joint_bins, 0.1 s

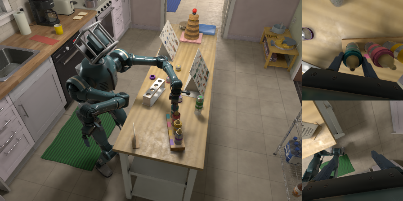R joints 86 -24 63 115 82 114 78, 348 -395 254, 0 -1 -100, 16 -99 1, 110. L joints 87 34 -87 77 -93 91 -116, 552 200 135, 1 0 -100, 37 -93 0, 55. Torso joints 372. Base. Camera 1091 -897 1297, -42 61 -67, 83 56 0

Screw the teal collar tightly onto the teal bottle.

128 128 128 128 128 128 128 255 128 127 128 127 128 129 89 101 128 128 128 128
